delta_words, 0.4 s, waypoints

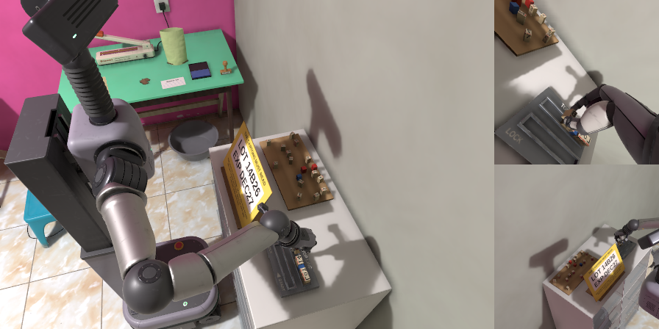R 123 829 398, -10 100 -2, 96 10 25, 5, tips 13 28 104, 13 51 105, 5 38 53, -8 36 47. Base. Camera 899, -1 76 65, 100 2 0

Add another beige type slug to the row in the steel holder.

R down 20 tipaway 0 close 5t501509497i501492498m500500500r500500500 B500500500
